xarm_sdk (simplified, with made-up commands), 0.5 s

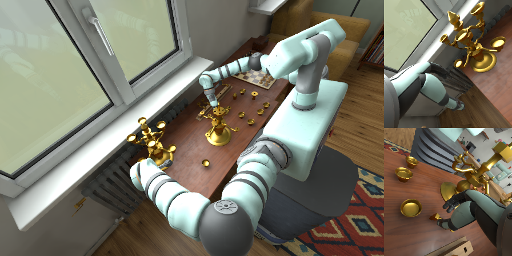R 500 -104 57, -9 -10 -99, -73 69 0, 26, tips 13 20 105, 20 59 105, 6 58 105. L 414 475 254, -1 -1 -100, -100 0 1, 70, tips 12 2 105, 20 -80 105, 5 -80 105. Base. Camera 37 536 909, 46 -41 -79, -76 -64 -11
right.set_servo_cartesian([500.2, -104.3, 56.9, -179.8, -7.9, -133.3])
right.set_gripper_position(269)
right.move_thumb(12.6, 20.3, 104.8)
right.move_index(20.4, 58.6, 105.4)
right.move_middle(5.5, 58.2, 104.8)
left.set_servo_cartesian([414.0, 475.2, 253.6, 179.6, -0.4, -90.0])
left.set_gripper_position(739)
left.move_thumb(12.5, 2.2, 104.5)
left.move_index(19.6, -80.5, 105.2)
left.move_middle(5.5, -80.5, 105.5)
base.move(0.0, 0.0, 0.0)

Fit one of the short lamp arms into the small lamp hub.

right.set_servo_cartesian([497.6, -105.9, 42.9, -179.8, -7.9, -133.3])
right.set_gripper_position(266)
right.move_thumb(12.8, 20.4, 104.8)
right.move_middle(6.0, 57.6, 104.6)
left.set_servo_cartesian([414.1, 475.2, 253.6, 179.6, -0.4, -90.0])
left.set_gripper_position(744)
left.move_thumb(12.6, 3.0, 104.5)
left.move_index(19.6, -80.7, 105.1)
left.move_middle(5.4, -80.7, 105.4)
base.move(0.1, 0.0, 0.0)
